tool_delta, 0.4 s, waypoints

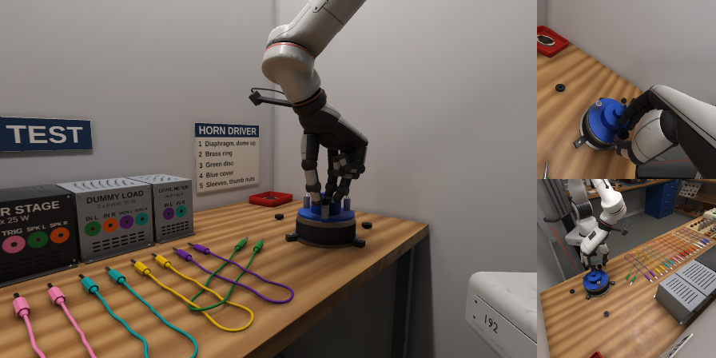R 124 124 633, 0 100 -1, 76 0 65, 32, tips 21 40 177, 34 93 178, 9 93 177, -14 59 92, -30 55 84. Base. Camera 1038, 0 14 99, 100 0 0

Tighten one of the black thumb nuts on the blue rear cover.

R498500500499500413500t500500500i500500500m500500500r500498502l500500501 B500500500
